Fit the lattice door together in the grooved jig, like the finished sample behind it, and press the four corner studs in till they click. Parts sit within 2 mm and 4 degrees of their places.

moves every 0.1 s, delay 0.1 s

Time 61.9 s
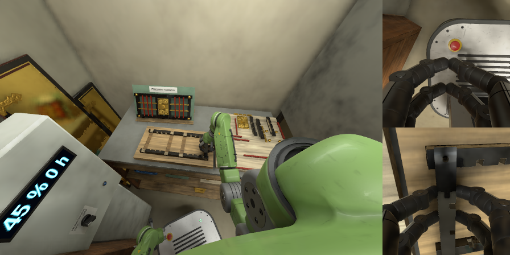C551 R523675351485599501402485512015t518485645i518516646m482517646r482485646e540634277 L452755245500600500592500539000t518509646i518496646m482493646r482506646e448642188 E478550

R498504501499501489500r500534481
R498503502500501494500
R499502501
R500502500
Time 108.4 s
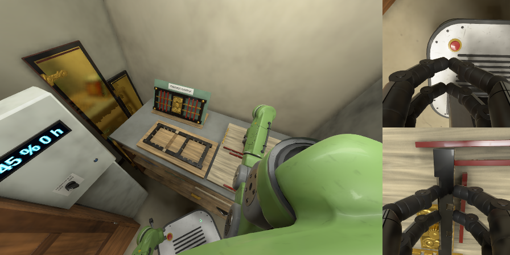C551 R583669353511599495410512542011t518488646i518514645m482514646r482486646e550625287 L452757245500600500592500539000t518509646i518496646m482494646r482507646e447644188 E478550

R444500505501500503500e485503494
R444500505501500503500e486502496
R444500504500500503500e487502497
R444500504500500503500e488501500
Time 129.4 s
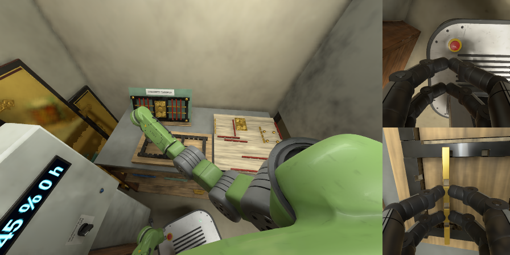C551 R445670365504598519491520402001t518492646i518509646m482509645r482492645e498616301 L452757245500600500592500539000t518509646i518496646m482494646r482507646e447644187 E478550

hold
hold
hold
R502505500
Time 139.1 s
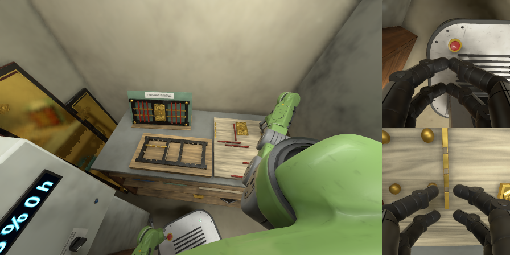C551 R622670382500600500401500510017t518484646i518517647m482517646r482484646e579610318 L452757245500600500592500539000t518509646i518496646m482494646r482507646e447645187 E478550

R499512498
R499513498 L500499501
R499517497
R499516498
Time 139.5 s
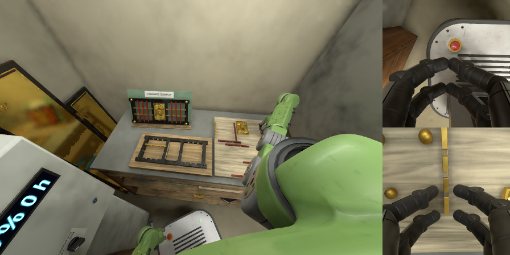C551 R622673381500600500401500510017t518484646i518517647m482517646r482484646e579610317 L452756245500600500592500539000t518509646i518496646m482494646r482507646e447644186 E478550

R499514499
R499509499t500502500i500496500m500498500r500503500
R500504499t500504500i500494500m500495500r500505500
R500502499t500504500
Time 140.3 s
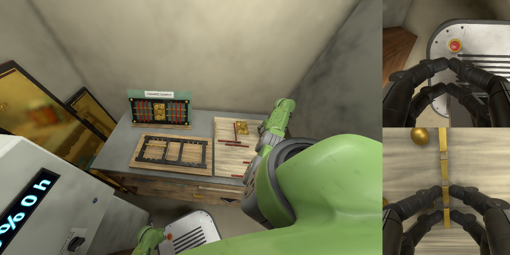C551 R622679381500600500401500510005t518489647i518510647m482511647r482489647e579613317 L452756245500600500592500539000t518509646i518496646m482494646r482507646e447644186 E478550

Rt500515492i500477487m500478488r500522488
R500495499t500524485i500464476m500465477r500535477
R499489499t500527483i500462472m500463474r500538473
R495482498501499500500i500463473r500537474
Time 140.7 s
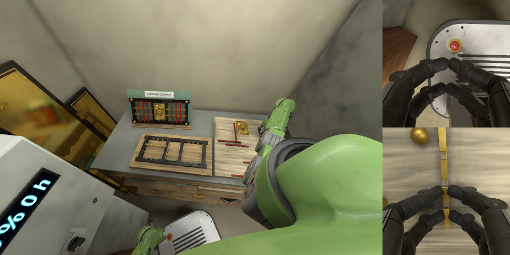C551 R622678381500600500401500510002t518491646i518508646m482509646r482491646e578612317 L452756245500600500592500539000t518509646i518496646m482494646r482507646e447644186 E478550

R488479496501497500500
R476480493501492500500r500536475
R463485491501487499500
R452492489501483499500
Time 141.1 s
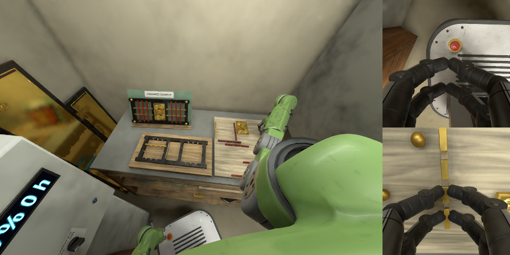C551 R617671380500600502400500505001t518491646i518508646m482509646r482492646e575614314 L451756245500600500592500539000t518509646i518496646m482494646r482507646e447644186 E478550

R446496487501481499500
R444498486501480500500
R443499486501480500500
R443500487502481499500
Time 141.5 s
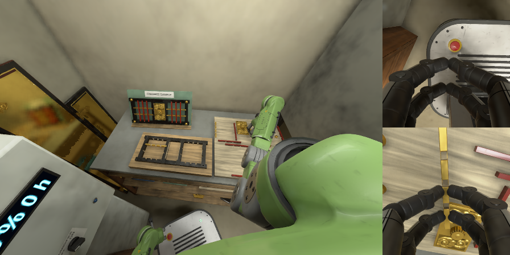C551 R594669374501600505403503476001t518491646i518508646m482509646r482492646e559623302 L452756245500600500592500539000t518509646i518496646m482494646r482507646e447644187 E478550

R443500487502481499500
R444500487501480499500
R444500487501480499500
R444501487501480498500
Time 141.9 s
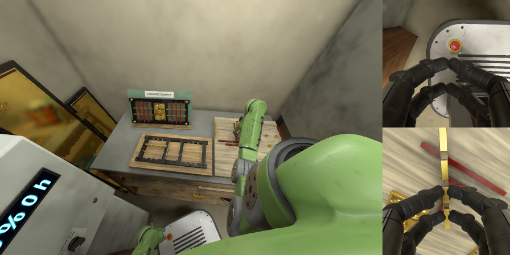C551 R574669370502600508411506454001t518491646i518508646m482509646r482492646e551626293 L452756246500600500592500539000t518509646i518496646m482494646r482507646e447644187 E478550

R443501487501480498500
R443500487501480498500
R444500487502480498500
R445500487502480498500
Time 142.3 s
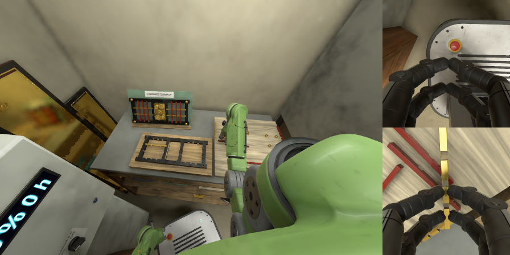C551 R551669365503599511428510431001t518491646i518508646m482509646r482492646e543629284 L452756246500600500592500539000t518509646i518496646m482494646r482507646e447644187 E478550

R445500487501481498500e490500486
R445500487501481498500e491499489
R444501487501481498500e491500492
R444501487501481497500e491501495
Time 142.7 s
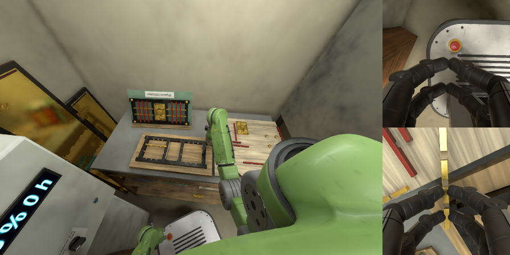C551 R528670360504599515450515415001t518491646i518508646m482509646r482492646e538630278 L452756246500600500592500539000t518509646i518496646m482494646r482507646e447644187 E478550

R445501487502481497500e491500498
R448502488502481497500e490500500
R452505489501483498500e490501501
R463505492501487499500e491501502
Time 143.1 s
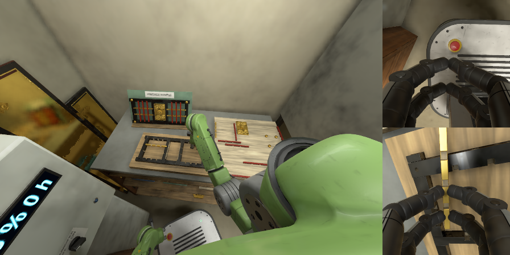C551 R503670354505598519479519404001t518491646i518508646m482509646r482492646e533630277 L452756246500600500592500539000t518509646i518496646m482494646r482507646e447644187 E478550

R476504494500491499500
R488502497
hold
hold
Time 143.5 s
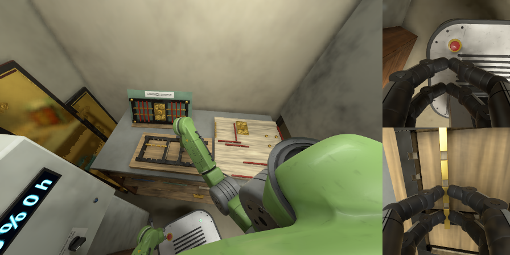C551 R494672352505598519490520402001t518491646i518508646m482509646r482492646e532630277 L452756246500600500592500539000t518509646i518496646m482494646r482507646e447644187 E478550

hold
hold
hold
R502500500t500525485i500462473m500464476
hold
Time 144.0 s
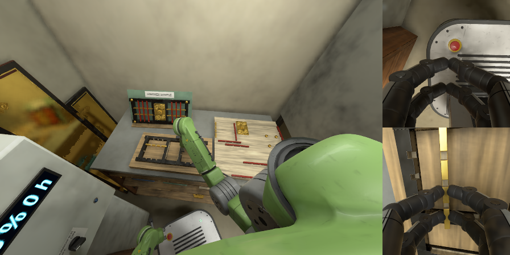C551 R494672352504598519490519402001t518491646i518508646m482509646r482492646e532630277 L452756246500600500592500539000t518509646i518496646m482494646r482507646e447644187 E478550

hold
hold
R501501501500501500500
R501503501500502500500
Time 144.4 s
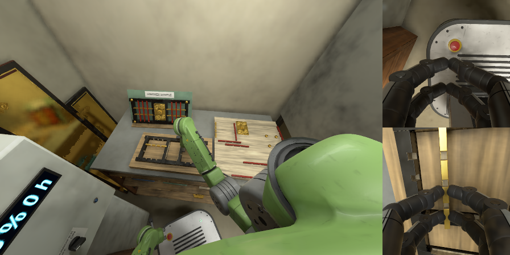C551 R495672352504598519489519402001t518491646i518508646m482509646r482492646e532630277 L452756246500600500592500539000t518509646i518496646m482494646r482507646e447644187 E478550

R500505501500502500500
R500506500
R498504500
R497501500
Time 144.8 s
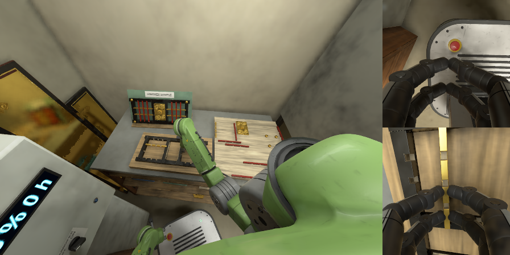C551 R495674352505598519487519403001t518491646i518508646m482509646r482492646e532631277 L452756246500600500592500539000t518509646i518496646m482494646r482507646e447644187 E478550

R497500499501500502500
R499501498501500503500
R499501497
R499501496499500501500
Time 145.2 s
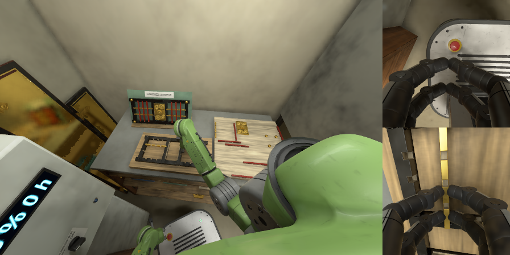C551 R494675352502598520487520403001t518491646i518508646m482509646r482492646e532632277 L452756246500600500592500539000t518509646i518496646m482494646r482507646e447644187 E478550

R499501498494500501500
R500502501489500502500
R501504503486500502500
R501505504487500502500
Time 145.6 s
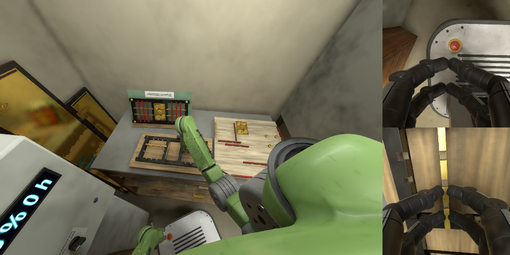C551 R494676352501600507487507401001t518491646i518508646m482509646r482492646e530630282 L452756246500600500592500539000t518509646i518496646m482494646r482507646e447644187 E478550

R501505503492500501500
R501504501
hold
R501500499
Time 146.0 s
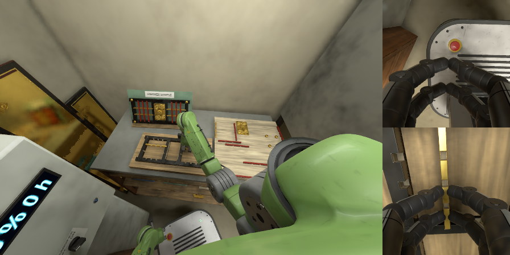C551 R494677353500600500487500401001t518491646i518508646m482509646r482492646e529628285 L452756246500600500592500539000t518509646i518496646m482494646r482507646e447644187 E478550

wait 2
Rt500520489i500470480m500472483r500528483
Rt500507497i500489495m500489496r500510496
Rt500499500i500501500m500501500r500499500
Rt500499500
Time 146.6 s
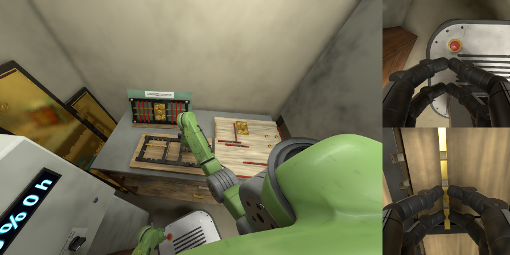C551 R494677353500600500487500401002t518491646i518509646m482509646r482491646e529628285 L452756246500600500592500539000t518509646i518496646m482494646r482507646e447644187 E478550

Rt500499500i500501500m500501500r500499500
Rt500498500i500502500m500502500r500499500
Rt500497500i500503500m500503500r500497500
Rt500497499m500503499r500497499
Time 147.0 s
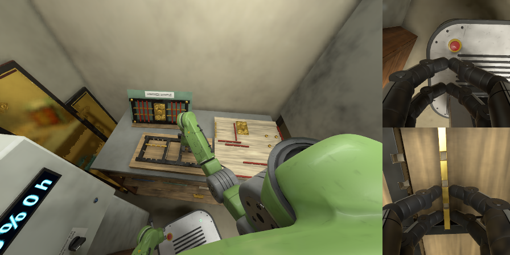C551 R494677352500600500487500401008t518488646i518511647m482512646r482489646e529628285 L452756246500600500592500539000t518509646i518496646m482494646r482507646e447644187 E478550

Rt500499500i500503500m500502500r500497500
Rt500499500i500503500m500502500
Rt500499501r500498501
R501493500
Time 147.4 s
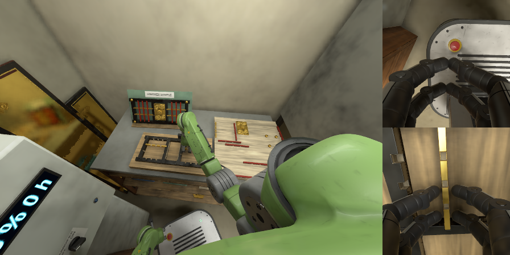C551 R494677352500600500487500401014t518485646i518515647m482515646r482486646e529628285 L452756246500600500592500539000t518509646i518496646m482494646r482507646e447644187 E478550

R501487500
R501485500500501500500r500499500
R503488502499503500500
R511488509500509500500
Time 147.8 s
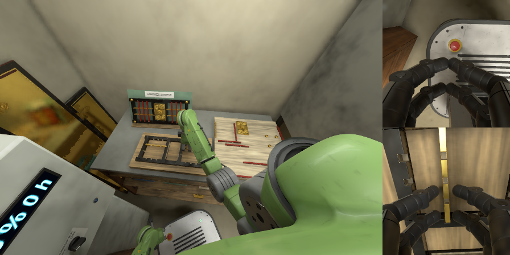C551 R495673353500600500486500401015t518484647i518516647m482515646r482485647e529627285 L452756246500600500592500539000t518509646i518496646m482494646r482507646e447644187 E478550

R520488516500517500500t500499500i500501500m500501501r500499500
R530491524500527500500
R536494530500533500500
R540497532500536500500
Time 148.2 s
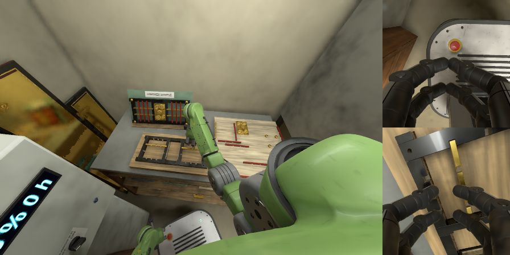C551 R506669362500600500452500412017t518484647i518516647m482516647r482484647e531625292 L452756246500600500592500539000t518509646i518496646m482494646r482507646e447644187 E478550

R541498533500537500500
R541499533501537499500
R541499533501537499500
R540499533501537499500
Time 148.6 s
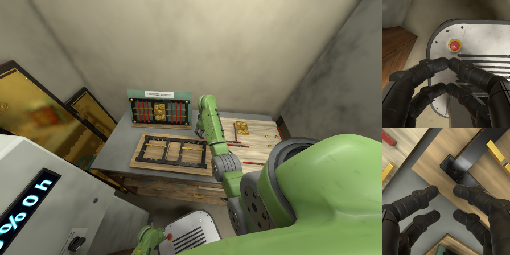C551 R523669376500600499414500449017t518484647i518516647m482516647r482484647e535624303 L452756245500600500592500539000t518509646i518496646m482494646r482507646e447644187 E478550

R540499533501537499500
R539499531501535499500
R536498528501532500500
R526498521501524500500
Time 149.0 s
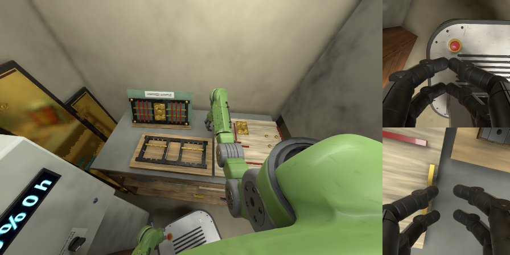C551 R538669389500600499400500497017t518484647i518516647m482516647r482484647e540622315 L452756245500600500592500539000t518509646i518496646m482494646r482507646e447644187 E478550

R517499514501516500500
R508499506501508499500
hold
hold
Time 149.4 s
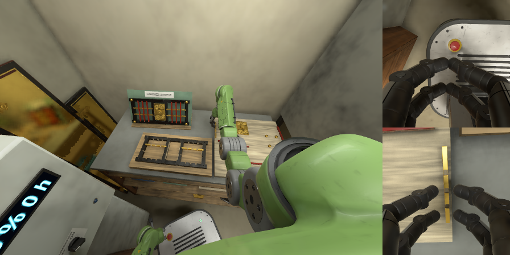C551 R543668394500600499401500512017t518484647i518516647m482516647r482484647e542620318 L452756245500600500592500539000t518509646i518496646m482494646r482507646e447644186 E478550

hold
hold
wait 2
R499499498
hold
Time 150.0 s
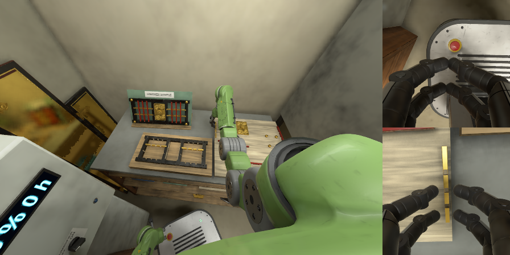C551 R543668393501600500401501512017t518484647i518516647m482516647r482484647e542621318 L452756245500600500592500539000t518509646i518496646m482494646r482507646e447644187 E478550

R499499499
hold
hold
R500503499
R500507499
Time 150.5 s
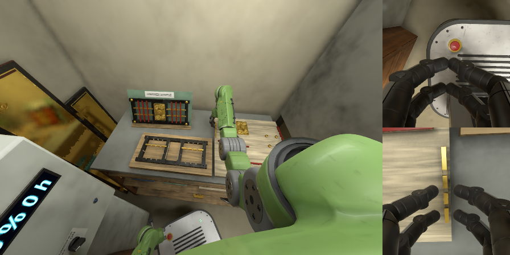C551 R543668393501600500401501512017t518484647i518516647m482516647r482484647e542621318 L452756245500600500592500539000t518509646i518496646m482494646r482507646e447644187 E478550

R501512499500499501500
R501515499
R500517499
R500517499
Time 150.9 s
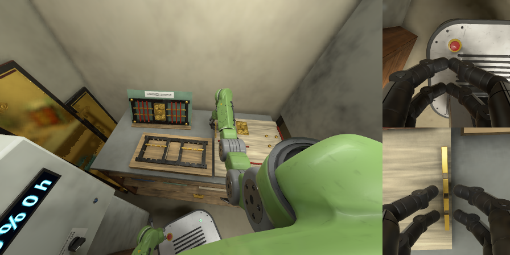C551 R543674393500600499401500511017t518484647i518516647m482516647r482484647e542622318 L452756245500600500592500539000t518509646i518496646m482494646r482507646e447644187 E478550

R500513499
R500509499t500503500i500497500m500496500r500503500
R500505499t500505500i500495500m500494500r500505500
R500502499t500505500i500495500m500494500
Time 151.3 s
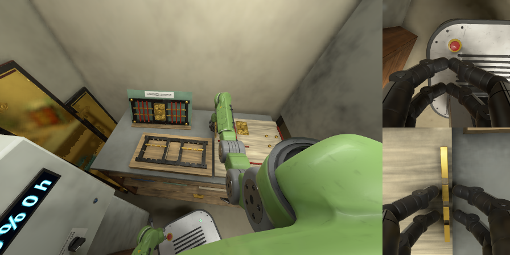C551 R543680393500600500401500511013t518486647i518514647m482514647r482486647e542625317 L452756245500600500592500539000t518509646i518496646m482494646r482507646e447644187 E478550

Rt500505500i500495500m500494500r500505500
Rt500505500i500495500m500494500r500505500
Rt500505500i500494500m500496499r500505500
Rt500506497i500491496m500489495r500509496
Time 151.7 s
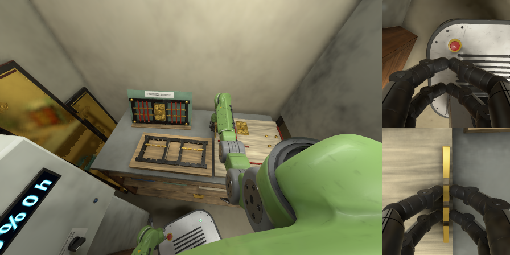C551 R543680394500600500401500511005t518490647i518511648m482510648r482489647e542625317 L452756245500600500592500539000t518509646i518496646m482494646r482507646e447644187 E478550

Rt500516491i500476486m500474485r500524487
R500496499t500525484i500463475m500462474r500535476
R500490498t500527483i500462473m500460471r500537474
R498482496501498500500r500536475
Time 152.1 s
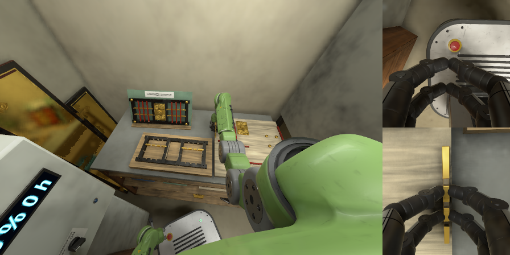C551 R543679393500600500401500511002t518492646i518509646m482509647r482491646e542625317 L452756245500600500592500539000t518509646i518496646m482494646r482507646e447644186 E478550

R494478491501496500500m500461472
R486481482501492499500
R479486472501487499500
R473492464501483499500e490507467 Le500501500
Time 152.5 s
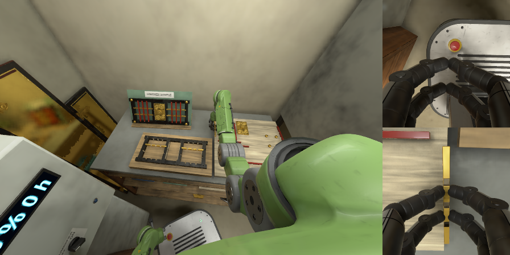C551 R539672388500600502400500502001t518492646i518509646m482508646r482491645e541625313 L452756245500600500592500539000t518509646i518496646m482494646r482507646e447644186 E478550

R470495461502481499500e490507463 Le500502500
R468498460502481499500
R466499462501481499500
R464500467501480498500
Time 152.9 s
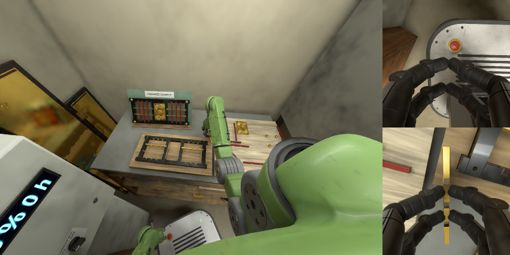C551 R525669371501600506404503473001t518492646i518509646m482508646r482491645e536629295 L452756246500600500592500539000t518509646i518496646m482494646r482507646e447644187 E478550

R460500473501480498500
R457501478501480498500
R454500483501481499500
R452500486501481499500
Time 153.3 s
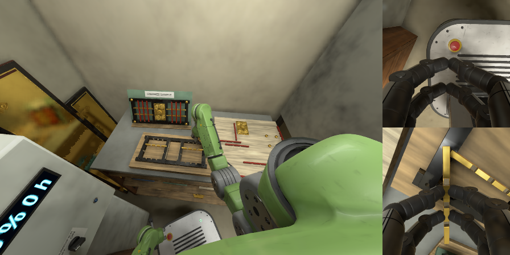C551 R508670362502600509415507447001t518492646i518509646m482508646r482491645e532631288 L452756246500600500592500539000t518509646i518496646m482494646r482507646e447644187 E478550

R451499488502481498500
R451500488502480498500
R452500487501480498500
R452499488502481498500
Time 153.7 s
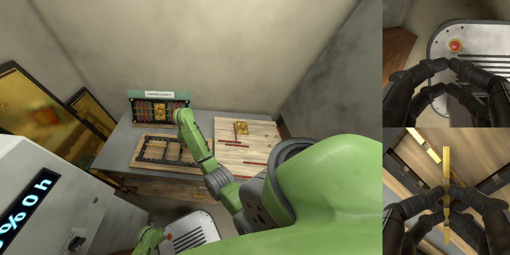C551 R488670357503599512433511426001t518492646i518509646m482508646r482491645e525630288 L452756246500600500592500539000t518509646i518496646m482494646r482507646e447644187 E478550

R451499488502481498500
R451500488502481498500
R452500488502481497500
R452500488502481497500
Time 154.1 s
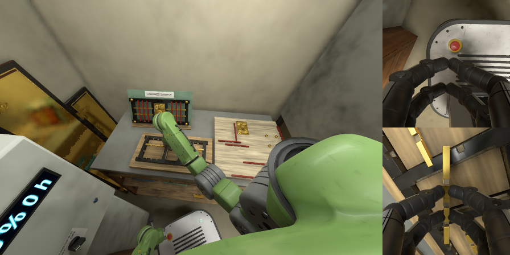C551 R467670352504599515457516411001t518492646i518509646m482508646r482491645e516628289 L452756246500600500592500539000t518509646i518496646m482494646r482507646e447644187 E478550

R452500488501481497500
R454502488501481497500
R457504489501483498500
R468504492501487499500
